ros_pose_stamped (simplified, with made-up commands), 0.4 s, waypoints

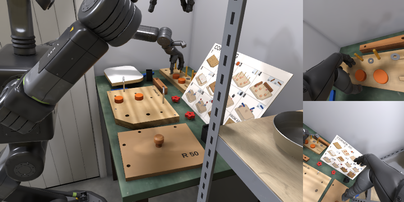R 493 -77 433, 0 0 -100, 100 0 0, 96, tips 15 -12 123, 21 106 124, 4 106 125, -13 107 122, -28 104 102. L 704 306 78, -1 0 -100, -84 -55 1, 64, tips 15 -7 125, 24 -86 126, 6 -86 126, -10 -40 66, -21 -39 60. Base. Camera 219 -761 492, 27 84 -47, 95 -30 1
right_pose: {position: {x: 0.4926, y: -0.0765, z: 0.4328}, orientation: {x: -0.707, y: -0.707, z: 0.001, w: 0.001}}
right_gripper: {position: 0.0960}
right_thumb: {thumb_x: 0.0150, thumb_y: -0.0120, thumb_z: 0.1231}
right_index: {index_x: 0.0211, index_y: 0.1056, index_z: 0.1242}
right_middle: {middle_x: 0.0040, middle_y: 0.1063, middle_z: 0.1253}
right_ring: {ring_x: -0.0125, ring_y: 0.1067, ring_z: 0.1216}
right_little: {little_x: -0.0281, little_y: 0.1044, little_z: 0.1022}
left_pose: {position: {x: 0.7041, y: 0.3063, z: 0.0777}, orientation: {x: 0.880, y: -0.476, z: -0.002, w: 0.003}}
left_gripper: {position: 0.0639}
left_thumb: {thumb_x: 0.0146, thumb_y: -0.0069, thumb_z: 0.1247}
left_index: {index_x: 0.0240, index_y: -0.0858, index_z: 0.1256}
left_middle: {middle_x: 0.0060, middle_y: -0.0857, middle_z: 0.1257}
left_ring: {ring_x: -0.0099, ring_y: -0.0404, ring_z: 0.0661}
left_little: {little_x: -0.0211, little_y: -0.0388, little_z: 0.0595}
base: {forward: 0.0000, left: 0.0000, turn_left: 0.000}

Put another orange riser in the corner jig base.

right_pose: {position: {x: 0.4920, y: -0.0764, z: 0.4332}, orientation: {x: -0.707, y: -0.707, z: 0.000, w: 0.001}}
left_pose: {position: {x: 0.7037, y: 0.3056, z: 0.0747}, orientation: {x: 0.880, y: -0.475, z: 0.000, w: 0.002}}
left_thumb: {thumb_x: 0.0147, thumb_y: -0.0070, thumb_z: 0.1247}
left_index: {index_x: 0.0239, index_y: -0.0860, index_z: 0.1256}
left_middle: {middle_x: 0.0059, middle_y: -0.0859, middle_z: 0.1258}
left_ring: {ring_x: -0.0100, ring_y: -0.0401, ring_z: 0.0659}
left_little: {little_x: -0.0208, little_y: -0.0388, little_z: 0.0595}
